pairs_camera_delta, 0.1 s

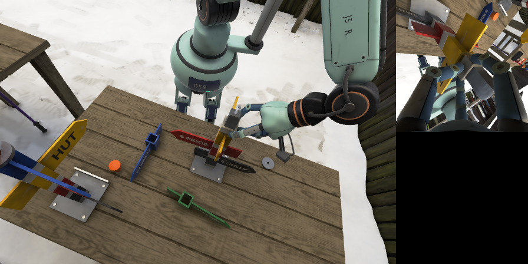R 117 -10 513, -65 19 74, -67 -60 -44, 27, tips 0 -5 145, 27 11 150, -28 12 150. Base. Camera 727, 13 -50 -86

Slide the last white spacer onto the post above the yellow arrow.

position x=-1 y=+6 z=+10 rotation rx=-0.2 ry=+0.2 rz=-0.1 grip=-15 thumb thumb_x=+0 thumb_y=+0 thumb_z=+0 index index_x=-15 index_y=-2 index_z=-4 middle middle_x=+15 middle_y=-3 middle_z=-4
